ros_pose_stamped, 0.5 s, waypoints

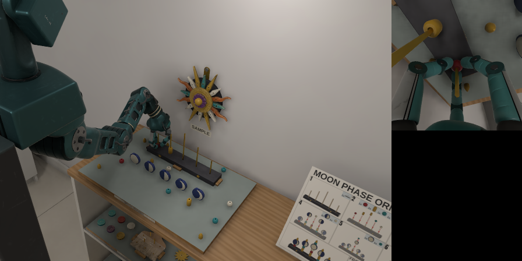R 623 99 60, 0 0 -100, -51 86 0, 16, tips 0 -16 152, 15 8 152, -14 8 152. Base. Camera -302 -552 952, 72 37 -58, 50 -86 8
pose: {position: {x: 0.6229, y: 0.0988, z: 0.0596}, orientation: {x: 0.265, y: -0.964, z: -0.001, w: 0.000}}
gripper: {position: 0.0163}
thumb: {thumb_x: 0.0000, thumb_y: -0.0160, thumb_z: 0.1519}
index: {index_x: 0.0146, index_y: 0.0084, index_z: 0.1516}
middle: {middle_x: -0.0143, middle_y: 0.0083, middle_z: 0.1516}
base: {forward: 0.0000, left: 0.0000, turn_left: 0.000}

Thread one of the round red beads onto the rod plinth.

pose: {position: {x: 0.6229, y: 0.0988, z: 0.0592}, orientation: {x: 0.265, y: -0.964, z: 0.000, w: -0.001}}
gripper: {position: 0.0288}
thumb: {thumb_x: 0.0000, thumb_y: -0.0224, thumb_z: 0.1521}
index: {index_x: 0.0196, index_y: 0.0110, index_z: 0.1517}
middle: {middle_x: -0.0193, middle_y: 0.0113, middle_z: 0.1517}
